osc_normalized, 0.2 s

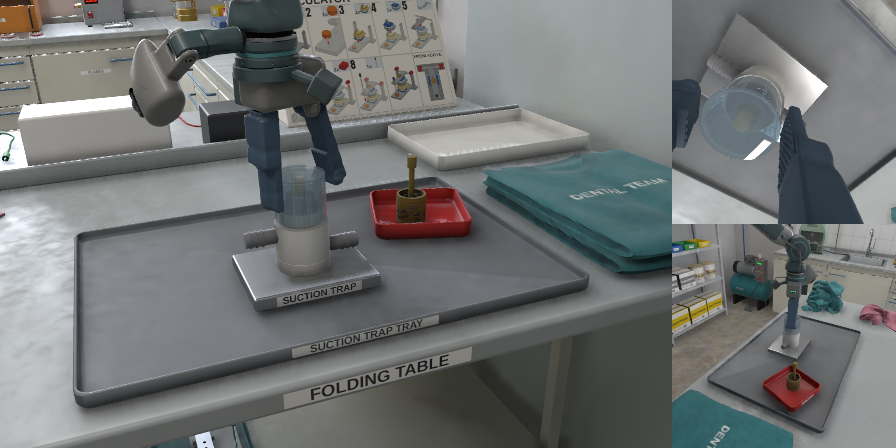R 712 164 120, 1 0 -100, -4 100 0, 70. Base. Camera 142 516 379, 73 -55 -40, -62 -79 -3

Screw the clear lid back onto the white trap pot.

[-0.077, -0.031, 0.004, -0.007, 0.007, 0.665, -0.57, 0.000, 0.000, 0.000]
